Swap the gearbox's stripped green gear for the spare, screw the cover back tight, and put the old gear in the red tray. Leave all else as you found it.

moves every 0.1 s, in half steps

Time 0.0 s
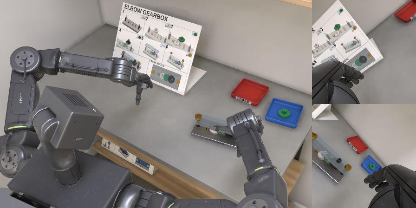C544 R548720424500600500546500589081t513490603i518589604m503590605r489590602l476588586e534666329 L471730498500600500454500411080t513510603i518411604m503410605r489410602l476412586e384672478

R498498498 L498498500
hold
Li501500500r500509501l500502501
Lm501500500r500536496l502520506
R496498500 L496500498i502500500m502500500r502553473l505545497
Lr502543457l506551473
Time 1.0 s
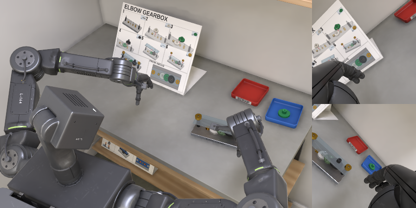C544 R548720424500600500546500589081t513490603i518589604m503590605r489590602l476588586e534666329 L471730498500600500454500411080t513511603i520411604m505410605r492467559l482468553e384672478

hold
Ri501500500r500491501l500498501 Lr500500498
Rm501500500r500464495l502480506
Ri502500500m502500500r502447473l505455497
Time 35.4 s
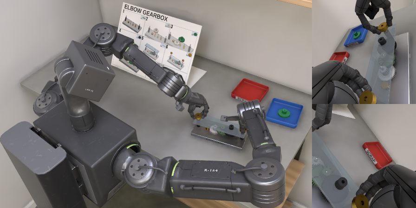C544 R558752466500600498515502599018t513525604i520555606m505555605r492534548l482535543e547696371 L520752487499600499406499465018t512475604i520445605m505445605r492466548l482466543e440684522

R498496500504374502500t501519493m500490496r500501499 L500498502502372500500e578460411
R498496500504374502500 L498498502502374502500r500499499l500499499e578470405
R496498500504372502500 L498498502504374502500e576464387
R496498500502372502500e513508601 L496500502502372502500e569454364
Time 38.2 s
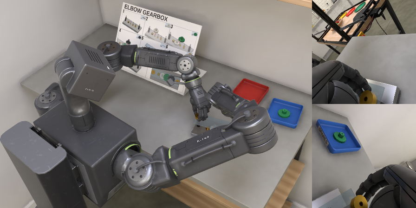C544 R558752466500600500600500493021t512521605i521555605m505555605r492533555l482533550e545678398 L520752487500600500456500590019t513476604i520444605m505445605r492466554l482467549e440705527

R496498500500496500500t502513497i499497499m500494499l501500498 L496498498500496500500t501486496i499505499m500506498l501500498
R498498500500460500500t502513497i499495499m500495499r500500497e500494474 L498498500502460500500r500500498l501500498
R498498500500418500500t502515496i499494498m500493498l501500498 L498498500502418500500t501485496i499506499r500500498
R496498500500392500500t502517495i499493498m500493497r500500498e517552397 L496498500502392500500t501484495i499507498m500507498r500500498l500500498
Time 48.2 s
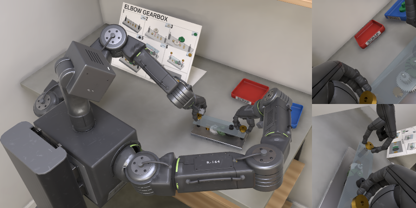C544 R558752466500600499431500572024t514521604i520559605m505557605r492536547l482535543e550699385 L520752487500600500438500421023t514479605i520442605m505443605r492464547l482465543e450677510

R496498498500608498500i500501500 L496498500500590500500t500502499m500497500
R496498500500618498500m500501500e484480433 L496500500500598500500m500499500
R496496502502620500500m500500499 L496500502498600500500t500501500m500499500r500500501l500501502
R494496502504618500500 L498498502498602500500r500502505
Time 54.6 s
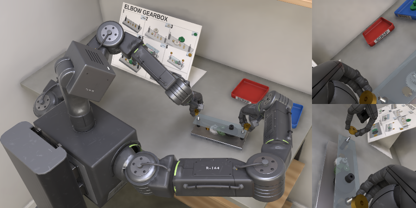C544 R562748465499600500454500589018t513524604i520555605m504554605r492536547l482536543e549698376 L516747488500600500449500414018t513476604i520445605m505445605r491465547l482465543e448673509

R540500479500542500500 L448504527500514498500e456480529
R535506480500542500500 L450518525498516498500e460496535
R529514484500540498500 L459532519500516500500
R521522487500538498500 L473546512500516500500
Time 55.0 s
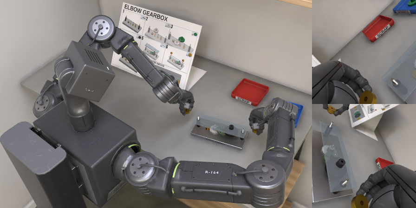C544 R569749461499600500479499598018t513524604i520555605m504554606r492536547l482536543e548698371 L508750493501600500441501420018t513476604i520445605m505445605r491465547l482465543e441671515

R515528491500536498500 L486552505500514500500
R506536494500536500500 L494552502500512500500
R502542496500536500500 L496548500500510500500
R498546498500536500500 L496538500500508500500
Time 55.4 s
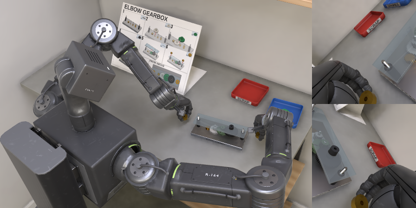C544 R571755460499600500502500600018t513524604i520555605m504554606r492536547l482536543e547700368 L507760493501600500434501425018t513476604i520445605m505445605r491465547l482465543e441676518

R496544500500534500500 L496530498
R496538500500526500500 L498522498
R496532500500518500500e502498506 L498518500500502498500
R496528500500510498500t501520493m501492497 L498514500e501526510
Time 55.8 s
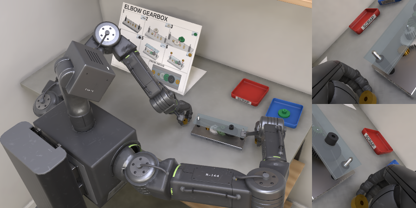C544 R571763460499600500519500598018t513524604i520555605m504554606r492536547l482536543e547701368 L507765493501600500433501426018t513476604i520445605m505445605r491465547l482465543e443679518

R496524500t501515495i499491497m501494497 L496512500t502484495i499507498m500508497r500499500e499530514
R496514500t500505499i500497499m500498499 L496508500500498500500t501495499i499502499m500503499
R498506500500498500500t500499500i500501500m499500500 Lt500501500i500499500m500499500r500501500
Rm499501500 Lt500501500i500499500m500499500r500501500
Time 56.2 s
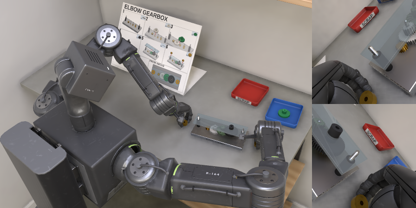C544 R571767460499600500521500598020t513523605i520556605m504555606r492536547l482536543e547701369 L507767493501600500433501426020t513477604i520444605m505444605r491465547l482465543e443683520

Rt500499500i499502500m500502500 L498498500t500501500i500498500m500498500
Rt500498500i500502500m500502500 Lt500502500i500498500m500498500
Rt500495500i500506500m500506500r500499501l500499501 Lt500506500i500494500m500494500r500500501l500500501
Rt500493500i500506500m500507500r500498503l500500502 Lt500507500m500494500r500500503l501502502
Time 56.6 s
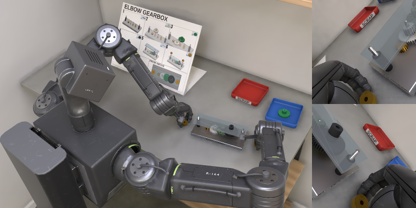C544 R571767460499600500521500598026t513520604i520559606m504558606r492536547l482535543e547701369 L507767493501600500433501426026t513480604i521441605m505441605r492465547l482465543e443683520

Rt500495500i500504500m501505500r500499505l500499503 Lt500505500i499496500m500496500r500499504l500502504
Rt500498500l501498505 Lt500502500r500501505l500501503
Rr500500502 L498496500r500500503
R496492500r500500502l500500502 L498484500r500500503l500500501
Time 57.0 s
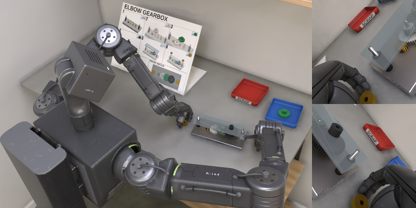C544 R571767460499600500521500598035t513515604i520563606m505563606r492534552l482533548e547701369 L507766493501600500433501426035t513485604i520437605m505437605r492466552l482467547e443683520

R496486500l500500502 L498468500r500500502l500500501
R496478500r500500502 L496442500498496498500
R498472500r500500502 L496422500496492496500t500503500i500497500m500497500r500500501l501500501
R498462500 L508408495493488491500t500508500i500491500m500491500r500500501l501500501e476456494
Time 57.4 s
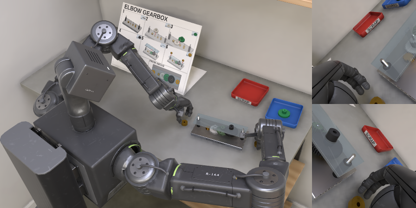C544 R571764460499600500521500598035t513516604i520563606m505563606r492534554l482533550e547700368 L507758493502600499435501424036t513485604i520437605m505436605r492466554l482467548e439678520

R498458500500498500500t500503500i500497500m500496500r500500501 L523412485491484487500t500513500i500486500m500486500l500500501e491462485
R500452498500492500500i500498499m500498499 L552436471491480485500t500514500i500486500m500486500l500500502e524482472
R504450496500486498500t501510498i500495499m500495498r500500499l500500499 L577466461489480485500t500510500e553500457
R506452496500482498500t500501500i500499500m500499500r500500501l500499500 L593488454489480485500e570510445
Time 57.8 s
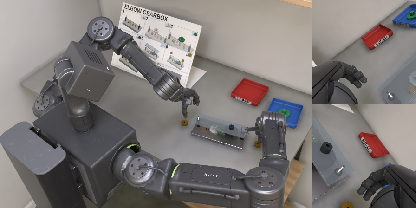C544 R572757460499600500518500598030t513518604i520561605m505560605r492534555l482533550e547699367 L513746490510599495442501418064t512499605i520422605m505422605r492466555l482467549e442674516

R506456496500484500500t500507499i500496500m500496500r500500499l500500499 L596496450491482485500e572530447
R502460496500486500500t499497501i500500501m500501501r500500501l500500501 L587504454493484487500e569556458
R500468496500488500500 L577508459495488490500e560574472
R500476498i500501500 L558514470497492492500e547576481
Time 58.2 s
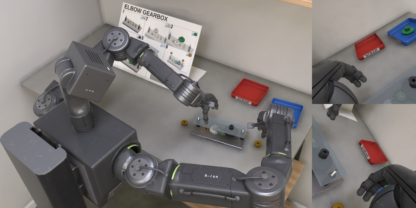C544 R573749459500600501507499600025t513521604i520559606m505559605r492534555l482533550e546698367 L532745480518598490452500412069t512502605i520420605m505420605r492466555l482467550e454681508

R500484500500494500500 L537516480e533564488
R498490500 L519512489
hold
hold
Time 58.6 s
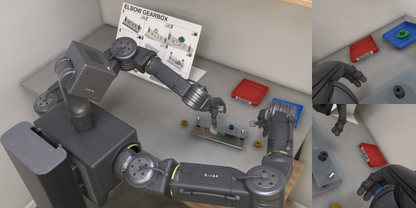C544 R573747459500600501505499600027t512519605i520559605m505559605r492534555l482533550e546697367 L538748478520597490454500411069t512502605i520420605m505420605r492466555l482467550e458689506

hold
hold
L496516500
L496532500498500500500e506534504
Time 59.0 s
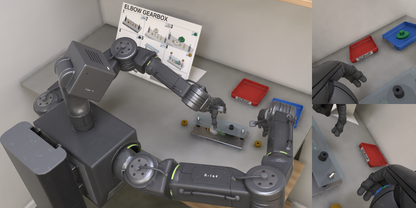C544 R573747459500600501505499600027t512519605i520559605m505559605r492534555l482533550e546697367 L538748478520597490454501411069t512502605i520420605m505420605r492466555l482467550e458690506

L496544498e505552508
L498542500t500498500i500503500m500503500e506550506
L498538500t500495500i500505500m500505500e506542502
L496532500i500505500m500505500e504530500
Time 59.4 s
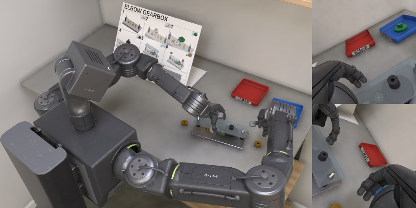C544 R573747459500600501505499600027t512519605i520559605m505559605r492534555l482533550e546697367 L538756478520597489454500411064t513500605i520423605m505422605r492466555l482467550e459698507

L496520500t500496500i500505500m500505500e502520500
Lt500496500i500505500m500505500e502516500
Lt500496500i500505500m500505500
Lt500496500i500505500m500505500
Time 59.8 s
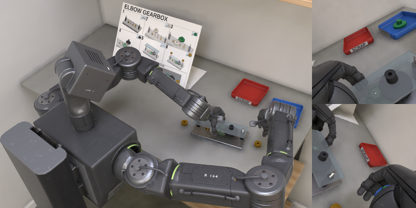C544 R573747459500600501505499600027t512519605i520559605m505559605r492534555l482533550e546697367 L538759477520597489454500411053t513495605i520429605m505429605r492466555l482467550e459701508

Lt500496500i500505500m500505500
Lt500496500i500505500m500505500
Lt500496500i500505500m500505500
Lt500501500i500499500m500505500
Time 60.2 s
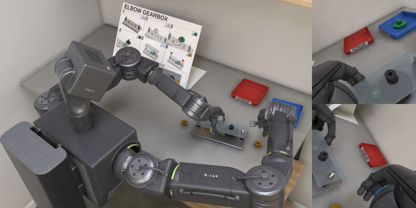C544 R573747459500600501505499600027t512519605i520559605m505559605r492534555l482533550e546697367 L538759478520597489454500411044t513491605i520434605m505435605r492466555l482467550e459701508

Li500499500m500505500
Lm500505500
Lm500505500
Lm500505500
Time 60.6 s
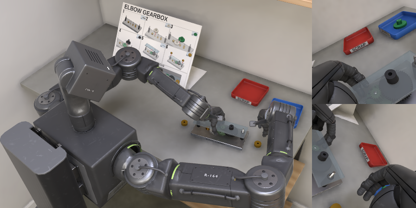C544 R573747459500600501505499600027t512519605i520559605m505559605r492534555l482533550e546697367 L538759478520597489454500411043t513493605i520433605m505441605r492466555l482467550e459701508

Lm500505500
Lt500495500i500502500m500501499
Lt500490499i500504499m500503498r500500499l500500498
Lt501486499i500506500m500504498r500500497l501500498
Li500505500m500505499
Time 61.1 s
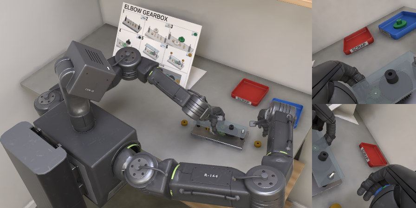C544 R573747459500600501505499600027t512519605i520559605m505559605r492534555l482533550e546697367 L538759478520597489454500411038t513489604i520435605m505443605r492466554l482467549e459701508

L496484500t501488499i499507500m500507499l501500498
L496466500i499508499m500508498r500500498e498476498
L496446500r500500498l500500498e496462498
L494432502e492448497
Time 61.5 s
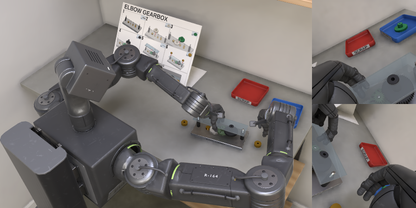C544 R573747459500600501505499600027t512519605i520559605m505559605r492534555l482533550e546697367 L538756478520597489454500411036t513489604i520436605m506444605r492466552l483467547e459697508

R490496503 L473438514t500488499m499506499r500500498l500500498e477446515
R482494507498502498500 L448454531e460444531
R469492516498504498500 L421474549e437428544
R455490521500506498500 L400486563i500505499m500506498r500499498l500499498e421416545
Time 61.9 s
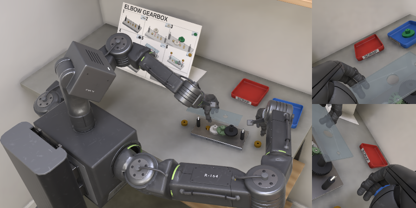C544 R571746460500600500506500600027t512519605i520559605m505559605r492534555l482533550e546697367 L530745482521597489454500411036t513489604i520436605m505444605r492466550l482467545e452686513

R442488528500506500500 L385494571e407420548
R432484532500508500500 L381496572500500502500e399432545
R427484535500508500500 L385496571e397442539
R427486535500508500500 L391496565r499499499l500499500e399462539
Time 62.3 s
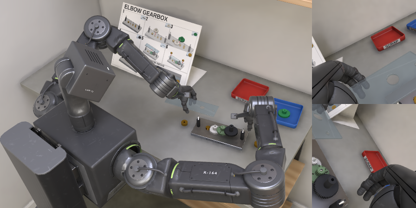C544 R560744466501600500510500599027t512519605i520559605m505559605r492534555l482533550e547694369 L510745495521597489454500411036t513489604i520436605m505444605r492465548l482466543e434673521

R436494532500506500500 L412496550e416480534
R444502524 L435498536e438494526
R461510517 L464500522
R473510512
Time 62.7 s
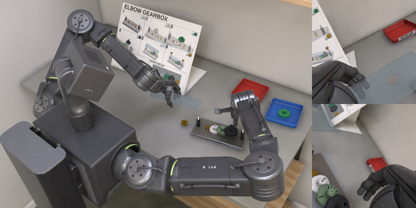C544 R550744471501600500513500599027t512519605i520559605m505559605r492534555l482533550e547691373 L498744503521597489454500411036t513489604i520436605m505444605r491464547l482465543e422670526

R485508507
hold
hold
hold
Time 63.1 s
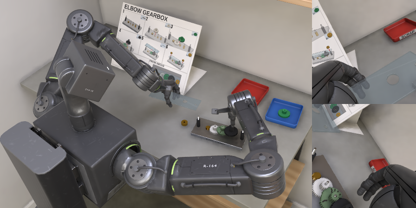C544 R549745472501600500513500599027t512519605i520559605m505559605r492534555l482533550e548691375 L498744503520597489454500411036t513489604i520436605m505444605r491464547l482465543e421670526

R496510498
R496522498500502500500t500504500i500498500m500497500
R496530498t500506500i500496500m500495500
R496530500t500506500i500496500m500495500
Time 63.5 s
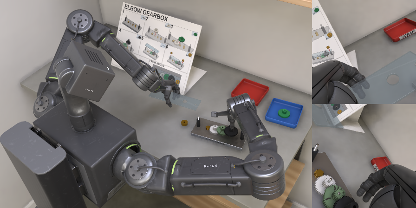C544 R548749472500600500514500599020t512523605i520556605m505556605r492534555l482533550e548692375 L498744503520597489454500411036t513489604i520436605m505444605r491464547l482465543e421670526

R496530500t500505500i500495500m500495500
R498526500t500505500i500495500m500495500
R498516500t500505500i500495500m500495500
Rt500505500i500495500m500495500
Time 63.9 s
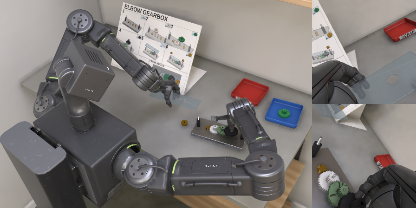C544 R549753472500600500514500599011t513527605i520551605m505551606r492534555l482533550e548694375 L498744503520597489454500411036t513489604i520436605m505444605r491464547l482465543e421670526

Rt500501500i500498500m500499500
Rt501506498m500498498l500500499
Rt501511496i499497498m500496497r500500498l501500498
R498498500t501514495i499495498m500494497
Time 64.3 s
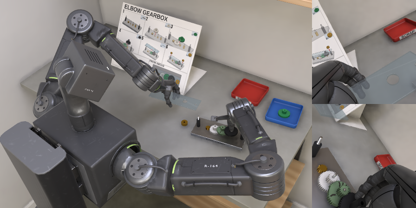C544 R548754472500600500514500599009t513529605i520550605m505550605r492534554l482533549e548694375 L498744503520597489454500411036t513489604i520436605m505444605r491464547l482465543e421670526

R498486500r500500497l501500498
R498470502i499494498l501500498
R497460508r500500498 L496498500
R499458520r500500498l500500498
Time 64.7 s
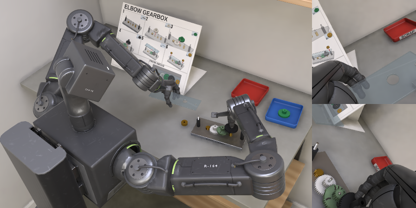C544 R549749472500600500514500599008t513529604i520550605m505550605r492534552l483533547e548693375 L498744503520597489454500411036t513489604i520436605m505444605r491464547l482465543e421670526

R501474548e505478552
R505492575r500500498l500500498e507478581
R508510597e505482603
R509520601r500500498l500501498
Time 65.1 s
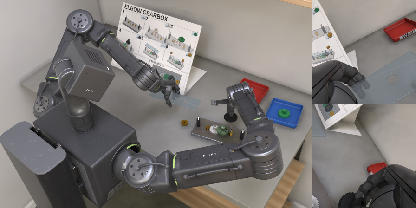C544 R550748486500600499514501599008t513529604i520550605m505550605r492534550l482533545e549689387 L498744503520597489454500411036t513489604i520436605m505444605r491464547l482465543e421670526

R510540585
R510556563
R508558537r499501499l500501499
R505550520
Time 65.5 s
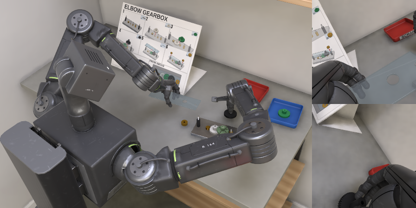C544 R552756496500600499514501599008t513529604i520550605m505550605r492534548l482534543e549692401 L498744503520597489454500411036t513489604i520436605m505444605r491464547l482465543e421670526

R501538508
R500528502t501509497i499495498m500495498
R498516500t500503499i500498499m500498499
R498506500500498500500t500499500i500501500m500501500
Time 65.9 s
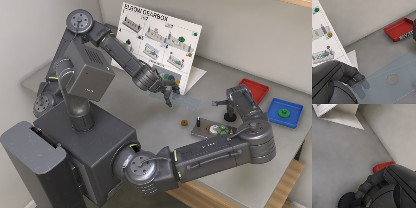C544 R553762498500600500514500599010t513528604i521550605m506551605r491535548l482535543e550695403 L498744503520597489454500411036t513489604i520436605m505444605r491464547l482465543e421670526

Rt500499500i500502500m500502500
Rt500499500i500502500m500502500
Rt500498500i500503500m500502500
Rt500494500i500505500m500505500r500500501l500500501
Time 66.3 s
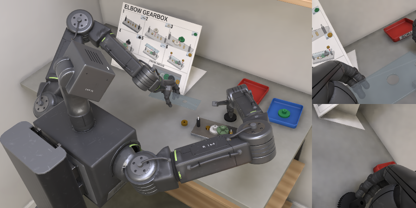C544 R553762498500600499513501599015t513526605i521554605m506553605r491535548l482535543e550696403 L498744503520597489454500411036t513489604i520436605m505444605r491464547l482465543e421670526

Rt500493500i500506500m500506500r500500503
Ri499504500r500499503l500498504
Rl500499503
R498496498r500498503l501498503
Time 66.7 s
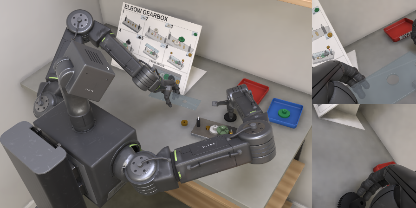C544 R553762498500600499513501599026t512520605i520558605m506559605r491534551l482533546e550696403 L498744503520597489454500411036t513489604i520436605m505444605r491464547l482465543e421670526

R498484498i500501500l501499502e498488502
R496468496r500500502l501499502
R491446487
R484434473r500501501l500500501
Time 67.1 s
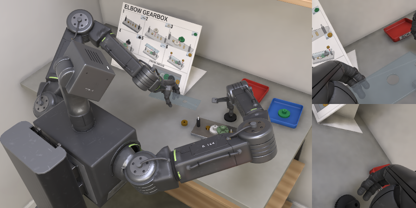C544 R552756496500600499513501599027t512520605i520559605m506559605r491533554l482532549e549693402 L498744503520597489454500411036t513489604i520436605m505444605r491464547l482465543e421670526

R472440444r500500501
R459458421r500500501l500500501
R454476411500500500500r500500501e498490414
R456488415r500501501l500501501e495496420
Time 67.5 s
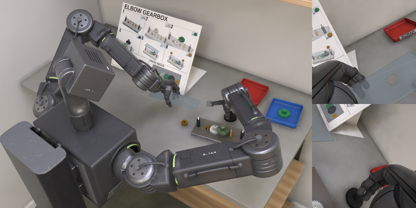C544 R546748483501600500513500599027t512520605i520559605m506559605r492533555l482532550e549689389 L498744503520597489454500411036t513489604i520436605m505444605r491464547l482465543e421670526

R464498433
R475506454
R486506475
R491504489
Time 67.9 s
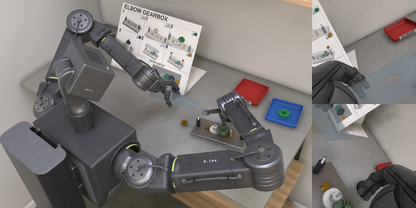C544 R542749475501600500513500599027t512520605i520559605m506559605r492534555l482533550e548690380 L498744503520597489454500411036t513489604i520436605m505444605r491464547l482465543e421670526

hold
hold
hold
R498512500
R498524500502500500500t500503500i500498500m500497500
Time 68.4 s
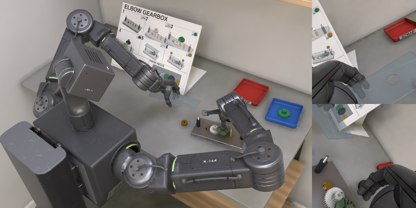C544 R541751475500600500513500599027t512520605i520559605m506559605r492534555l482533550e548691379 L498744503520597489454500411036t513489604i520436605m505444605r491464547l482465543e421670526

R498532500t500505500i500496500m500495500
R498532500t500505500i500496500m500495500
R498530500t500505500i500496500m500495500
R498524500t500504500i500496500m500495500
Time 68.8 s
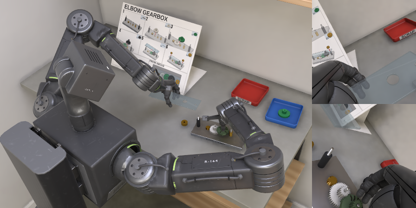C544 R542757475500600500513500599015t513526605i520554605m506553605r492534555l482533550e549693380 L498744503520597489454500411036t513489604i520436605m505444605r491464547l482465543e421670526

R498516498t500504500i500496500m500495500
Rt500505500i500496500m500494500
Rt500499500i500496500m500499500
Ri500495500
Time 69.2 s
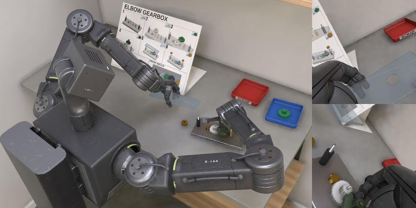C544 R542758475500600501513499599011t513527605i520550605m506550606r492534555l482533550e549694380 L498744503520597489454500411036t513489604i520436605m505444605r491464547l482465543e421670526

Rt500506498i500499499m499496498
R498496500t501512497i499498499m499494498r500500498l500500498
R498484500t501510498l501500498
R498468500t501509497i499496498r500500497
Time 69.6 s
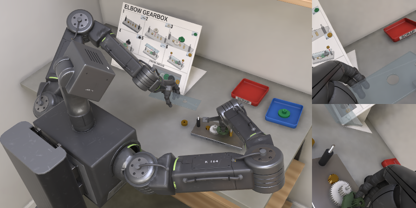C544 R542757475500600501513499599008t513529605i520551605m505548606r492534554l482533549e549694380 L498744503520597489454500411036t513489604i520436605m505444605r491464547l482465543e421670526

R498452504i499495498l501500498e496480498
R501448508500502500500r500500498e496476506
R514460527500508500500t500509498r500500498l500500498e498476526
R531478548500512500500r500500498l500500498e501480550
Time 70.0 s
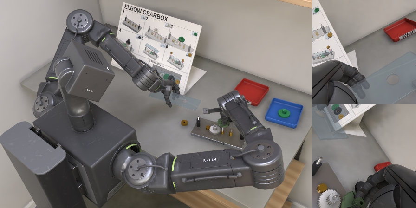C544 R543749478500600501516499599008t513529604i520550605m505548606r492534551l482533546e549690381 L498744503520597489454500411036t513489604i520436605m505444605r491464547l482465543e421670526

R547492573500518500500r500500498
R556500590500522500500t501510497i499495499m500495498r500500498l500500498
R562502598500524500500t501511496i499494498m500494497r500501498
R563502600500524498500t501512496l500501498
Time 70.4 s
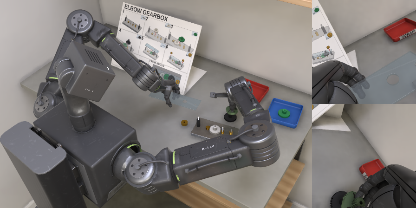C544 R554749494499600500529501596007t512529604i520550605m505548605r492534549l482533544e549688396 L498744503520597489454500411036t513489604i520436605m505444605r491464547l482465543e421670526

R565504601502526498500r500501498e485504609
R565504601502526496500
R563504600502526496500
R562506598502526496500
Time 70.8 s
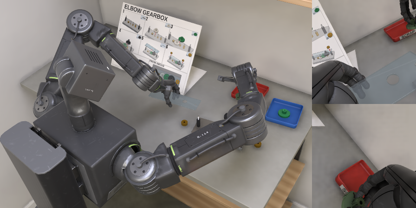C544 R566750512499600500543501590007t512529604i520550605m505547605r492535547l482534543e546690416 L498744503520597489454500411036t513489604i520436605m505444605r491464547l482465543e421670526

R560516592502518498500
R555524584502510498500t500512496r500501499l500501500
R540528563
R527524542
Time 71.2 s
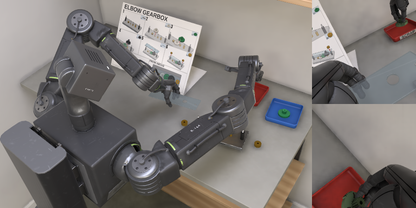C544 R576754527499600500549501587007t512529604i520550605m505547605r492536547l482535543e538700435 L498744503520597489454500411036t513489604i520436605m505444605r491464547l482465543e421670526

R513514521
hold
R500500500
hold
hold
